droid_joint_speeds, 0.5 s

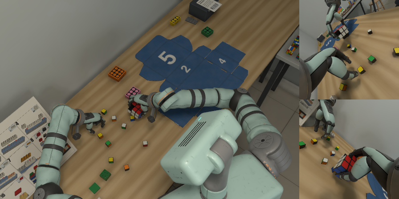R joints 64 38 -50 110 59 -86 82, 544 -18 92, 9 18 -98, 93 34 15, 50, tips 12 10 104, 21 72 105, 6 73 105. L joints 65 49 -45 78 126 -87 -23, 562 157 61, -11 -2 -99, -15 99 0, 18, tips 13 -18 105, 13 -61 105, 5 -37 62. Torso joints 184. Base. Camera -49 247 1185, 47 -26 -84, -49 -87 -1

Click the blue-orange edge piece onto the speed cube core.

[0.15, 0.05, -0.01, -0.28, 0.31, -0.43, 0.21, 0.57, -0.003, -0.005, 0.002, 0.000, 0.005, 0.002, 0.000, 0.003, 0.002, 0.00, 0.00, 0.00, 0.00, 0.00, 0.00, 0.00, 0.77, 0.000, 0.000, 0.000, 0.000, 0.000, 0.000, 0.000, 0.000, 0.000, 0.000, 0.000, 0.000, 0.000]
